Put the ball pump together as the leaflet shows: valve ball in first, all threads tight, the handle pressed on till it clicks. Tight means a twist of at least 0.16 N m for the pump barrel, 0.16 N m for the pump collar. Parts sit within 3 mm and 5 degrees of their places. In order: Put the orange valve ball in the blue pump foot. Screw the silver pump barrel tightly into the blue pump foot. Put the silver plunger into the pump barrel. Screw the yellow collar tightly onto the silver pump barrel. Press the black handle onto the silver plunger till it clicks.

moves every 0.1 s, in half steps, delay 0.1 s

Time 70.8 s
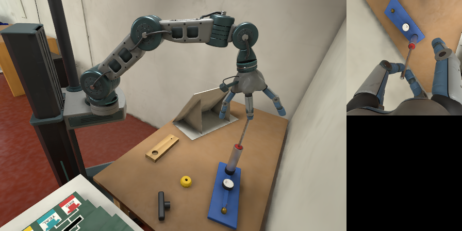C533 R574580384532594489533500594004t500489657i597500655m500512657r403500655e482523404

R500548500
R501558502e498518494
R500568500
R498572501
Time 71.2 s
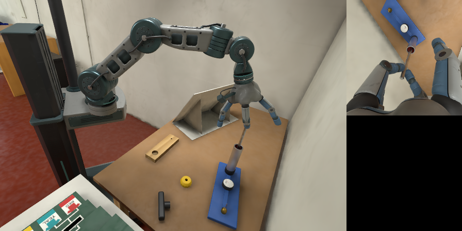C533 R574589384532594489533500594004t500489657i597500655m500512657r403500655e482525403

R500564500
R500552500
R500534500
R498522501
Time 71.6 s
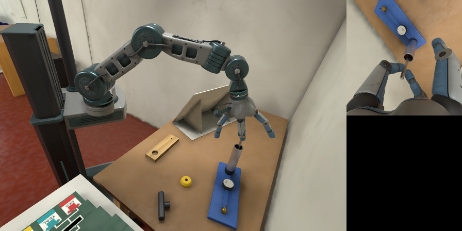C533 R574603383532594489533500594004t500489657i597500655m500512657r403500655e483528402

R500510500
hold
hold
hold
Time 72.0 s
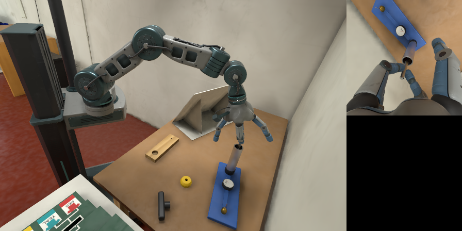C533 R574606383532594489533500594004t500489657i597500655m500512657r403500655e483529402

Rt500505497m500491495
Rt500501500m500501500
Rt500498500m500502500
Rt500498500m500502500
hold
Rt500499500i502500499r498500499
Rt500488500i511500494m500511500r489500494
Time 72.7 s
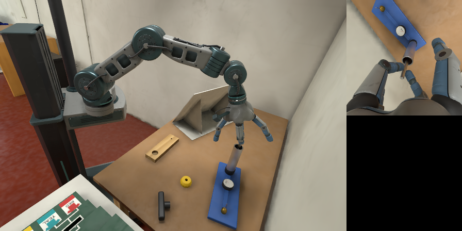C533 R574606383532594489533500594010t500486657i597500655m500515657r403500655e483529402

Rt500486500i518500490m500512500r482500490
Ri515500491m500510500r485500491
Ri515500490r485500490
Ri510500492r490500492
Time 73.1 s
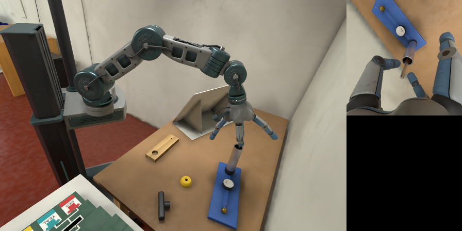C533 R574606383532594489533500594035t500473657i616500645m500527657r384500645e483529402

Ri508500494r492500494
R500488500t500497500m500503500
R500468500i502500498r498500498
R498448501500498500500
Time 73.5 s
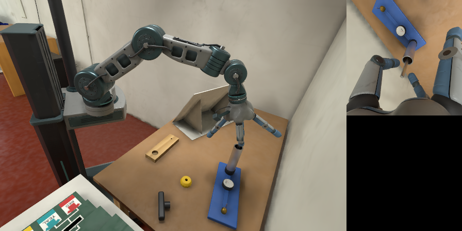C533 R574604383532594489533500594039t500471657i623500639m500529657r377500639e483529402

R492436501498496501500r499500499
R491440497497496499500m500501500e485486501
R492458496
R495480497
